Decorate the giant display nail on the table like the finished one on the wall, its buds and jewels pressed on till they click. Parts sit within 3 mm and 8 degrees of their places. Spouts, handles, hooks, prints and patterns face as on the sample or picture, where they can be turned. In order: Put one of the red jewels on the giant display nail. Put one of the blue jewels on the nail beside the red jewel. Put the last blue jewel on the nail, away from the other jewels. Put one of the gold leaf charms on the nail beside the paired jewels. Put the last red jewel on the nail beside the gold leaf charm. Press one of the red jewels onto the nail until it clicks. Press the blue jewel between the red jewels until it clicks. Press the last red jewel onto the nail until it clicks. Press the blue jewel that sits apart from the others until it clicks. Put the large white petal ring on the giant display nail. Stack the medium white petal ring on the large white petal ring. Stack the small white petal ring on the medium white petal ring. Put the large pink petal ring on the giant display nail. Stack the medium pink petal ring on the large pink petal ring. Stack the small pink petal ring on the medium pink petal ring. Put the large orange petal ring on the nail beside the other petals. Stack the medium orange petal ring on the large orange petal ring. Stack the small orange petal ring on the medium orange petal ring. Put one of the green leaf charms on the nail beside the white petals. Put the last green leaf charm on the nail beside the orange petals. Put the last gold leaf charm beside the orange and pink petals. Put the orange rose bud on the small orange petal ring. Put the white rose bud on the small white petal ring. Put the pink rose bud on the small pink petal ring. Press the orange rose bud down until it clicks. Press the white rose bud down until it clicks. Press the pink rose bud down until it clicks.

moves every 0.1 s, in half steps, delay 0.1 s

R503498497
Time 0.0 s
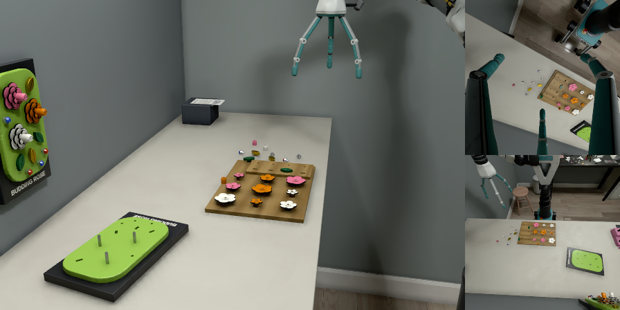C520 R566553562500600500474500403175t500404700i583548700m417548700e642494607

hold
R500500498
Re504496501
Re506490501
Re508482502
Re508480502
Re508476502
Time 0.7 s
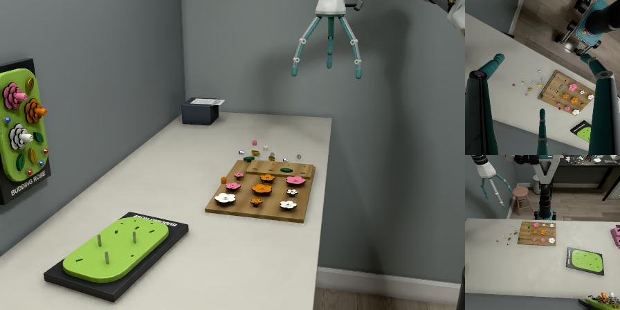C520 R566553563500600500474500403175t500404700i583548700m417548700e642492607

Re508472502
R503500497e508468502
Re508466502
Re508464502
Re506462499
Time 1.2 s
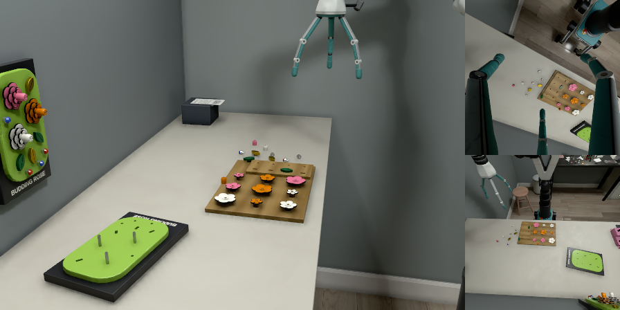C520 R566553563500600500474500403175t500404700i583548700m417548700e643483606

Re506462501
Re506460501
Re504460501
Re504460501
Re502464502
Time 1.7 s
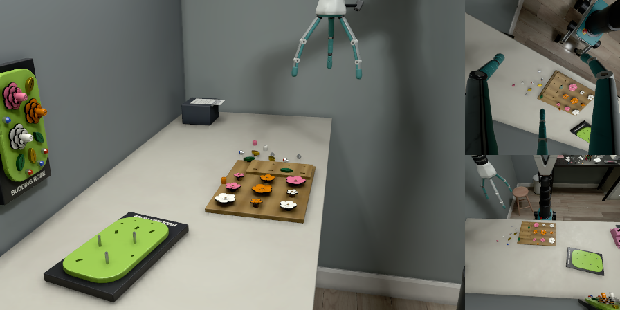C520 R566553563500600500474500403175t500404700i583548700m417548700e643476606

R500496498e502464502
Re500462502
Re500462502
Re500466502
Re500472502
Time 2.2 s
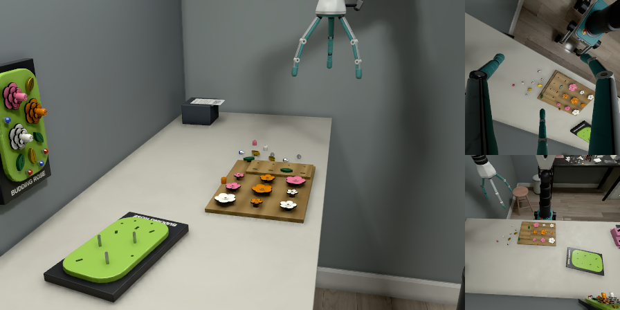C520 R566553563500600500474500403175t500404700i583548700m417548700e642466606

R501496496e502478502
Re502484502
hold
Re503492503
hold
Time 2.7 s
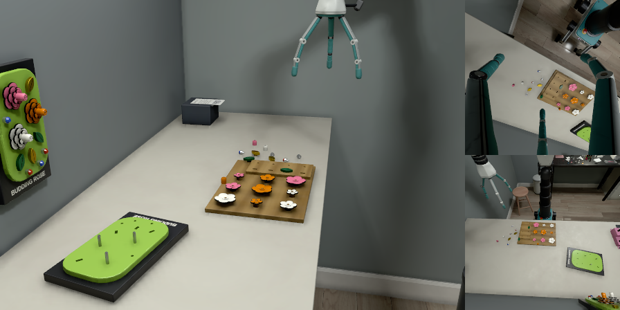C520 R566553562500600500474500403175t500404700i583548700m417548700e641462606

hold
hold
hold
hold
B503506500
B507517500
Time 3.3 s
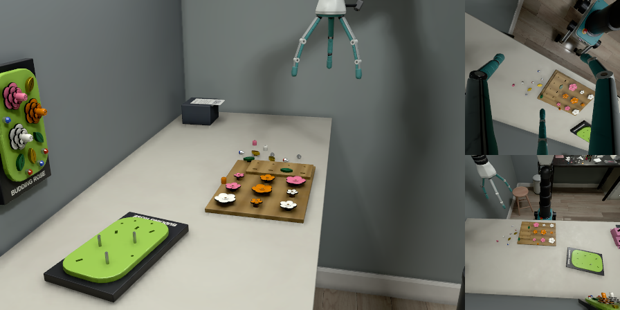C520 R566553562500600500474500403175t500404700i583548700m417548700e641461605

B513530499
B517542499
B521551499
R499494487 B524558499
B526561498
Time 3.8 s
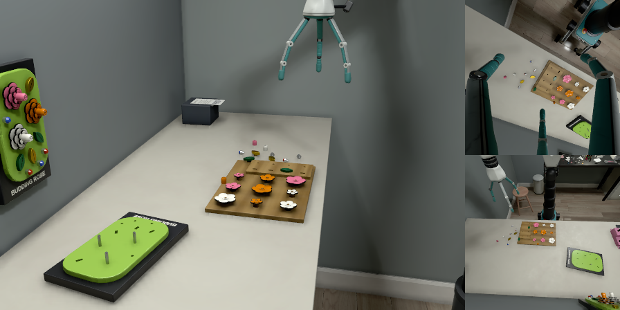C520 R554553547500600500474500404175t500404700i583548700m417548700e629460592

B527561498
B526559499
B524554499
B520548499
B516538499
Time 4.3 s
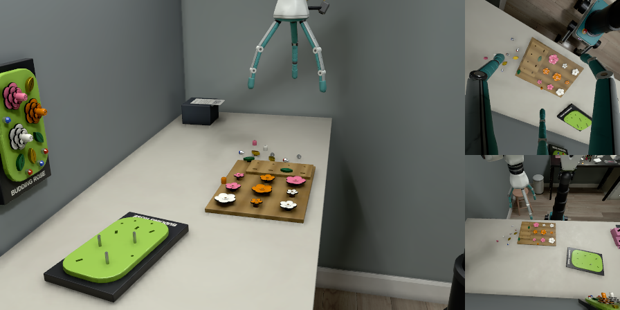C520 R534552521500600500473500404175t500404700i583548700m417548700e611461566

B512528500
B507515500
hold
hold
hold
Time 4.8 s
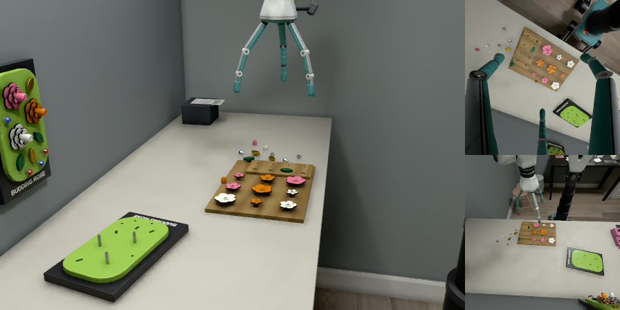C520 R527552512500600500473500404175t500404700i583548700m417548700e604462556

hold
hold
hold
hold
hold
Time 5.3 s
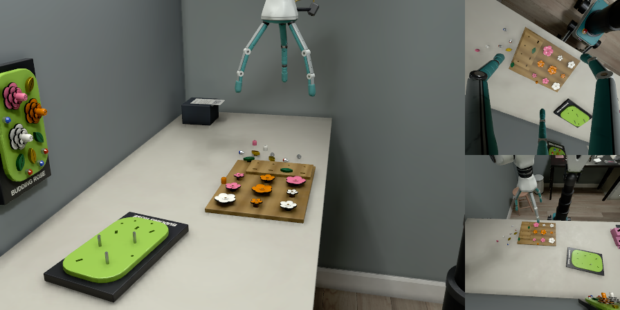C520 R527553513500600500473500404175t500404700i583548700m417548700e603461556

hold
hold
B500501500
B501509500
B504524500
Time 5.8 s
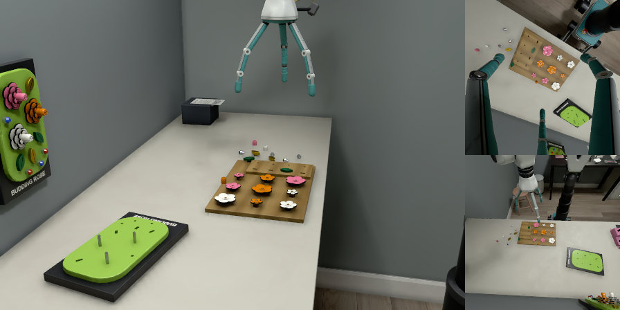C520 R527553513500600499473499404175t500404700i583548700m417548700e602461555

B506541500
B507551499
B507552499
B506544500
B504528500
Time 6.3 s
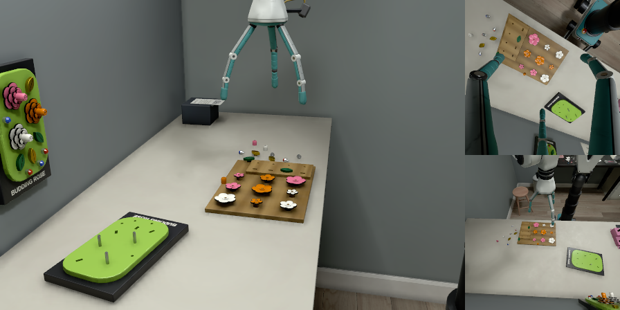C520 R517552489500600501473501404175t500404700i583548700m417548700e592460533

hold
R509504522
hold
hold
hold
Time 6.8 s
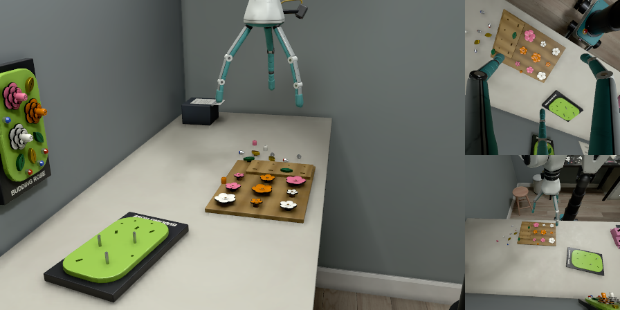C520 R517553491500600499473499404175t500404700i583548700m417548700e594462532

hold
hold
hold
hold
hold
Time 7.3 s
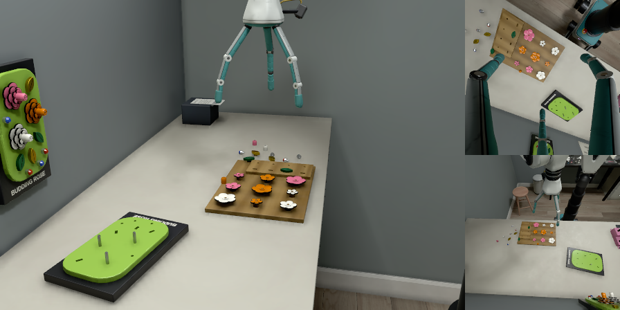C520 R517552488500600500473500404175t500404700i583548700m417548700e592461531

hold
hold
hold
R486500487500500502500e490510500
R471502473499500506500e478518499
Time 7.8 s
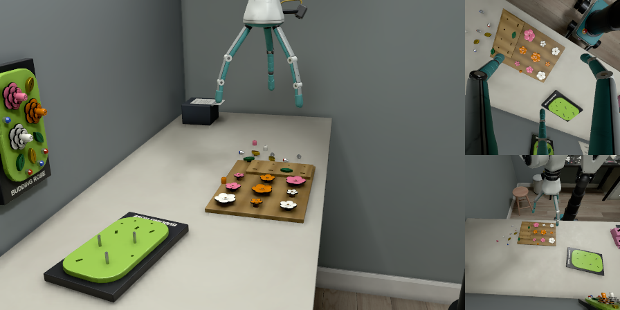C520 R517553489500600500473500404175t500404700i583548700m417548700e592461532

R444506455498502510500e452528494
R423508439495502513500e435520486
R405510427495504515500e421514479
R394510420494504517500e413500469
R391512415494504519500
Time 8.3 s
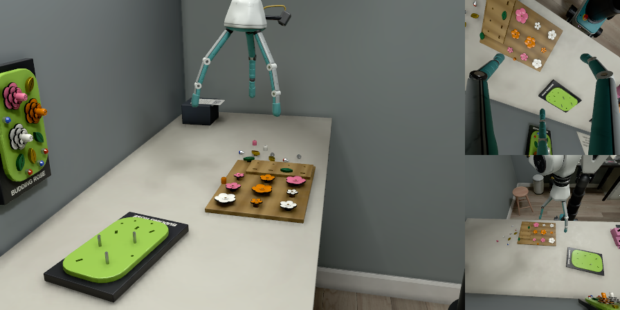C520 R501555478492600497471495404175t500404700i583548700m417548700e578464528

R389512415494504519500
R389512415492504519500
R391512417492504519500
R391512417492502519500
R392512420494502519500
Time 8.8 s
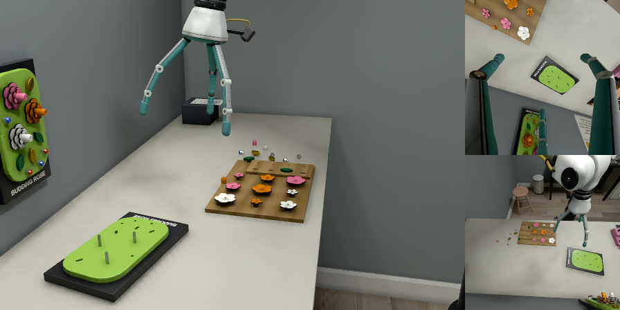C520 R479557463481598493470488405175t500404700i583548700m417548700e563464521

R402512424494502519500e431510450
R414510433494504517500
R435506449495502513500
R455502464496502509500
R474500478
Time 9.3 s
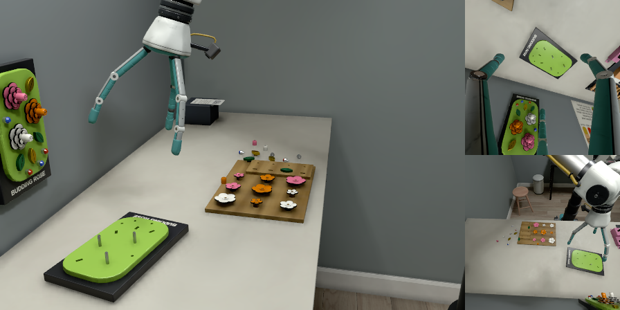C520 R459560449470595490470481407175t500404700i583548700m417548700e547466510

hold
hold
hold
R502498498
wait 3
R503496497
R503496495
hold
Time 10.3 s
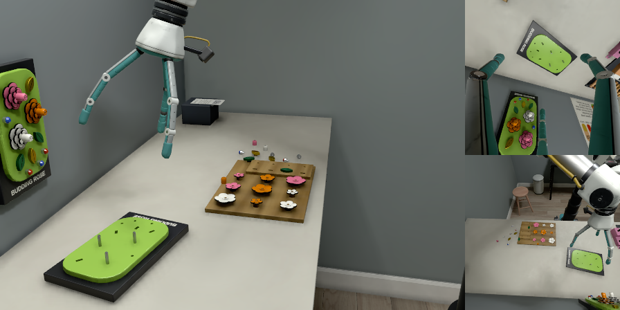C520 R457560447469595489470480407175t500404700i583548700m417548700e546466509

hold
hold
R512502513502498498500t500503500i498499500m502499500
R522508531t500508500i493496500m507496500
R540518564503496497500t500512500i490494500m510494500
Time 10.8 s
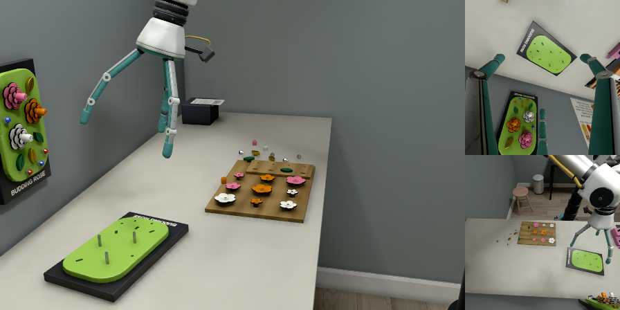C520 R459560449470595490470480406172t500408700i580546700m420546700e547466510

R553526587503494495500t500511500i490494500m510494500
R565534606506492493500t500511500i491495500m510495500
R569536615506492491500t500511500i490495500m510495500
R571538617506492491500t500511500i491495500m509495500e580524556
R571538617506492491500t500511500i491494500m509494500e583522553
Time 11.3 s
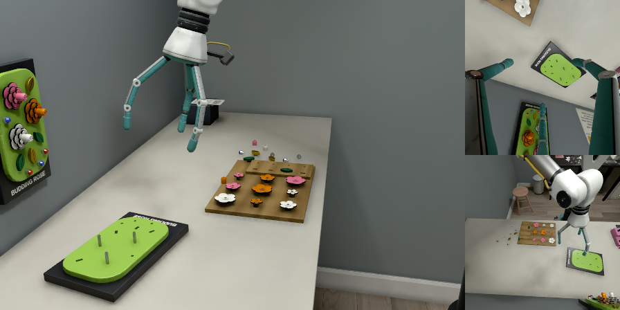C520 R471567470474596491474484405133t500427700i563537700m437537700e561471522

R573538618506492491500t500511500i491494500m509494500e580522546
R573536618506492491500t500511500i490494500m510494500e581524542
R573538618506492491500t500511500i490495500m510495500
R571538617506490491500t500511500i490495500m510494500
R571538617506490491500t500511500i490494500m510494500
